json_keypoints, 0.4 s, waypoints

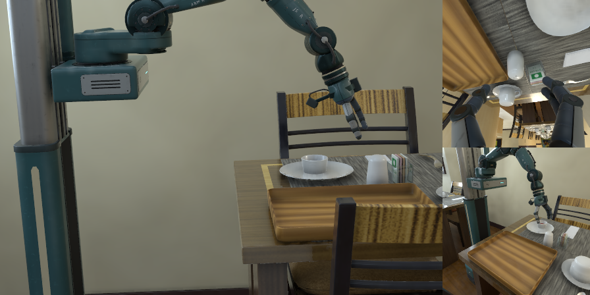R 673 -109 149, 38 -10 -92, 26 97 0, 79, tips 0 -47 122, 10 46 123, -10 46 123. Camera 350 -1763 495, 0 98 -22, 100 -1 -4
{"arm": {"points": [627.7, -96.9, 259.1, 660.6, -156.8, 148.8, 685.9, -61.4, 148.7], "thumb": [0.0, -47.1, 122.3], "index": [9.7, 45.9, 123.2], "middle": [-9.7, 46.0, 123.2]}}

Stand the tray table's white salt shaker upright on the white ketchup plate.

{"arm": {"points": [632.9, -95.0, 258.2, 666.9, -154.9, 148.2, 692.5, -59.6, 148.5], "index": [9.7, 45.6, 123.2], "middle": [-9.7, 45.6, 123.2]}}
